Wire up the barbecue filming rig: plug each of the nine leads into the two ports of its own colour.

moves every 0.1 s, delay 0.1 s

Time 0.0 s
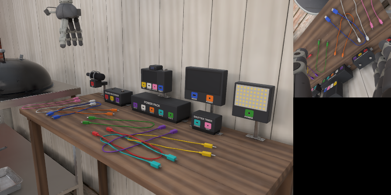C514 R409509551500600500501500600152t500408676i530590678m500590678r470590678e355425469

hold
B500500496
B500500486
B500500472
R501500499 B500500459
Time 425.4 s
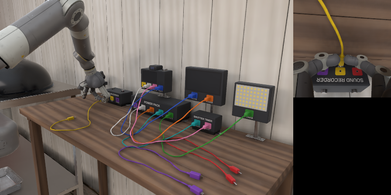C514 R440588575523593529427496568006t500484657i530626655m500513660r470626655e433478467

hold
hold
hold
hold
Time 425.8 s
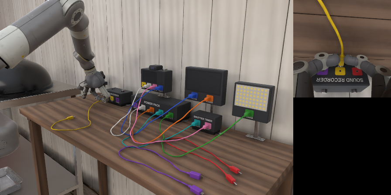C514 R440588575523593529427496568006t500484657i530626655m500513660r470626655e433478467

hold
hold
hold
hold
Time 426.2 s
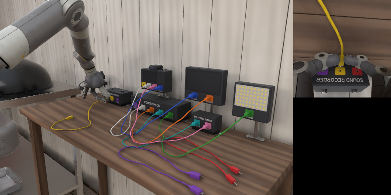C514 R440588575523593529427496568006t500484657i530626655m500513660r470626655e433478467

hold
R505500505
R509500509
R509500509
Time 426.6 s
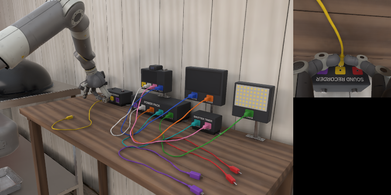C514 R442588576523593529427496568006t500484657i530626655m500513660r470626655e433478468

R507500507
R505500505
R505499505501500500500
R505499505
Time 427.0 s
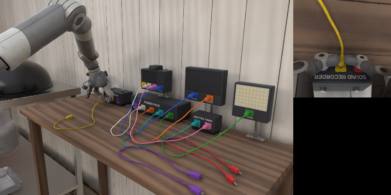C514 R445588579523593529427496568006t500484657i530626655m500513660r470626655e434481470

R505500505
R506501506
R507501507
R507502507500499500500
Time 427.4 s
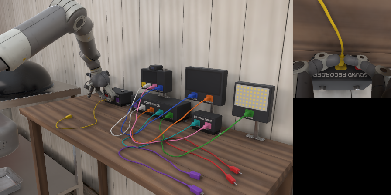C514 R446588581522593529427496568006t500484657i530626655m500513660r470626655e434483470

R509501508
hold
hold
R502501502
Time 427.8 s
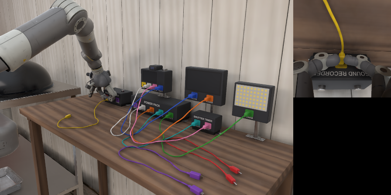C514 R448588582522593530427496568006t500484657i530626655m500513659r470626655e434484471

R501501500
R500501500
hold
hold
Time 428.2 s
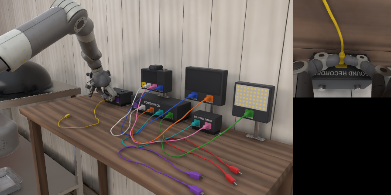C514 R448588582522593530427496568006t500484657i530626655m500513659r470626655e434484471

hold
hold
hold
hold
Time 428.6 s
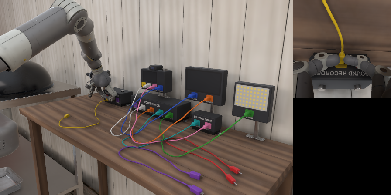C514 R448588582522593530427496568006t500484657i530626655m500513659r470626655e434484471

hold
hold
hold
Rt500509495m500485492
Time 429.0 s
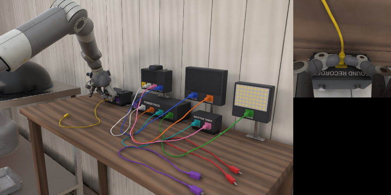C514 R448588582522593530427496568006t500484657i530626655m500513659r470626655e434484471

R500500500t500503499m500494498
Rt500499500m500501500
R500501499t500498500m500502500
R496501495499502499500t500497500m500502500
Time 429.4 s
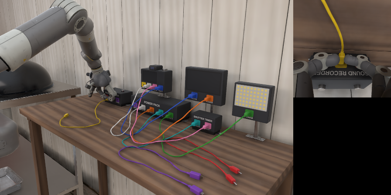C514 R448588582522593530426496568009t500482657i530626655m500514660r470626655e434484471

R491501492499503499500
R493500494
Rm500501499
R501500500i500499501m500502500r500499501
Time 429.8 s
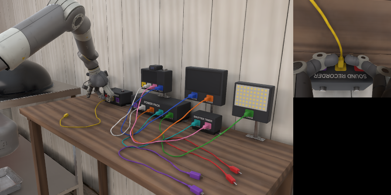C514 R445588580524593528428497570012t500480658i530626655m500516660r470626655e433481471

hold
R499499500
Ri500499501r500499501
Rt500505500m500495500
hold
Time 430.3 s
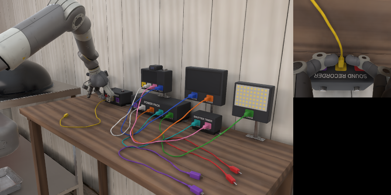C514 R445588580524593528428497570014t500480657i530625656m500518660r470625656e433481471

Rm500495500
Rt500504500m500495500
Rt500498500m500498500
Rt500508495i500496503m500485491r500498502
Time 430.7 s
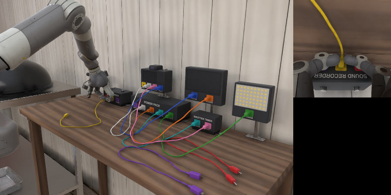C514 R445588580524593528428497570006t500484658i530625657m500513661r470625657e433481471

Rt500517488i500493506m500471478r500494505
Rt500525482i500493506m500463467r500491508
R501500501i500492506r500492507
R502500502t500526481i500492506m500461466r500492506
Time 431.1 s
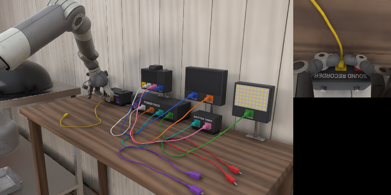C514 R445588580524593528428497570005t500484658i530619661m500512661r470620661e433481471

R503500504i500492506r500492506
R505501505500500500500i500492505r500494504
R507501507i500492505m500461465r500498501
R509502509i500492505
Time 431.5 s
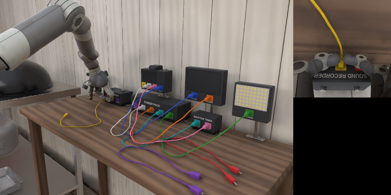C514 R445588580524593528429497570005t500484658i530610668m500512661r470608670e433482471

R508502507t500527480i500492505
hold
R505501505
R503500502
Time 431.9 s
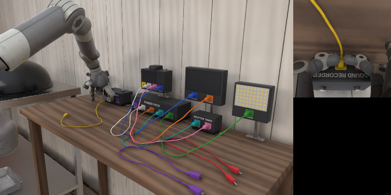C514 R446588581524593528429497570005t500484658i530601674m500512661r470603673e433483472

R501500500
hold
hold
Rt500521486m500468476r500504498
